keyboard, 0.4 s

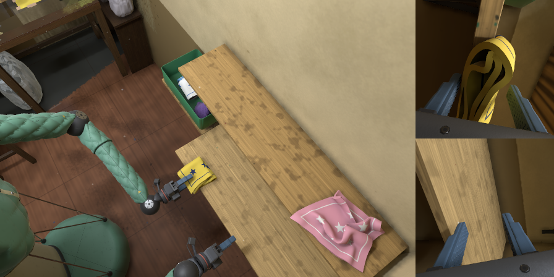R 65 1214 143, 77 31 55, 26 -95 18, 50. L -101 1296 421, 83 0 55, 0 -100 0, 66. Base. Camera 2079, -2 90 43, 100 2 0

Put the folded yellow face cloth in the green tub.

L> r5 x20
